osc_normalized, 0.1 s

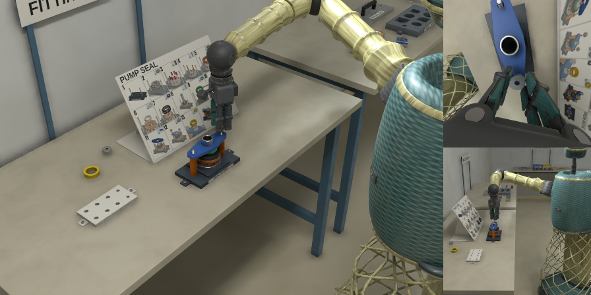R 597 -330 141, 0 0 -100, 36 -93 0, 27. Base. Camera 582 1157 1112, 1 -81 -58, -100 -1 0

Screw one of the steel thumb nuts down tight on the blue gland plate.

[0.001, 0.001, -0.011, 0.000, 0.007, 0.007, 0.65, 0.000, 0.000, 0.000]
